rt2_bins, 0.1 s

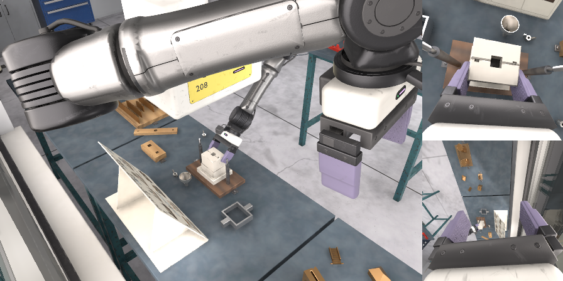R 580 -204 754, 9 10 -99, 9 -99 -9, 94. L -147 157 98, 0 -71 -70, -100 1 0, 75. Base. Camera 717 -515 1016, -64 47 -61, 63 77 -6

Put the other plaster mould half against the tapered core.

0 128 128 128 128 128 128 0 128 128 128 128 128 128 17 128 128 128
